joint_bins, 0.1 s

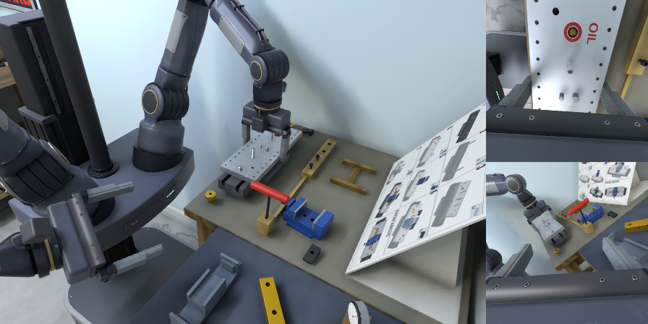R joints 15 9 -20 116 63 85 70, 395 -208 149, 34 93 -17, 83 -38 -40, 110. L joints -6 14 5 107 -24 66 112, 404 202 55, 0 1 -100, 100 -1 0, 99. Torso joints 405. Base. Camera 729 -433 547, -42 68 -60, 84 54 2

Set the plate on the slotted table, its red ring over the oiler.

128 128 128 128 128 128 128 255 127 129 128 128 128 128 129 208 128 128 128 128
